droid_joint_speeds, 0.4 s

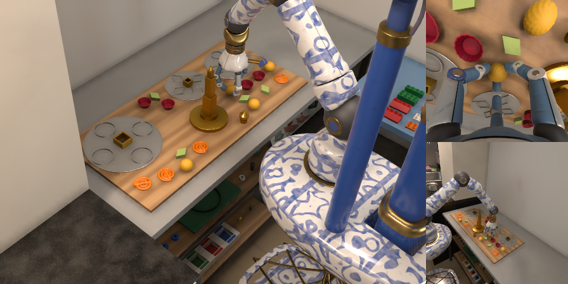R joints 2 42 -13 100 14 39 -118, 528 -98 37, 0 1 -100, -9 100 1, 29, tips 0 -21 146, 20 11 146, -20 11 146. Torso joints 530. Base. Camera -419 944 1188, 50 -51 -71, -69 -72 4

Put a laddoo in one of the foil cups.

[-0.11, 0.01, -0.03, -0.20, -0.02, 0.19, 0.18, 0.90, 0.000, 0.000, 0.000, 0.000, 0.000, 0.000, 0.000, 0.000, 0.000, 0.000, 0.000, 0.000, 0.000]
